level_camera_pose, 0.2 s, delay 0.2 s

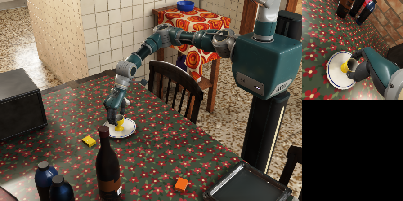R -145 798 1092, 1 100 0, -50 0 -87, 39, tips 14 21 124, 24 75 125, 6 74 125, -10 43 56, -22 42 51. Camera 856, 0 54 84, 100 0 0
R464700523501600500450500413039t500500500i500500500m500500500r500500500l500500500

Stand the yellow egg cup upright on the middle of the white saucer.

R464699523501600500452500412042t500498500i500502500m500502500
